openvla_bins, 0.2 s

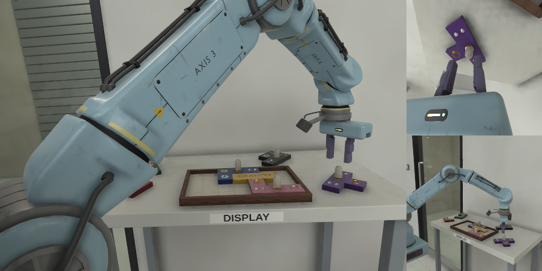R 328 47 611, 6 97 23, -51 -16 84, 33. Camera 284, -6 -97 -23

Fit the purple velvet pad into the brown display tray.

128 130 128 128 128 128 116
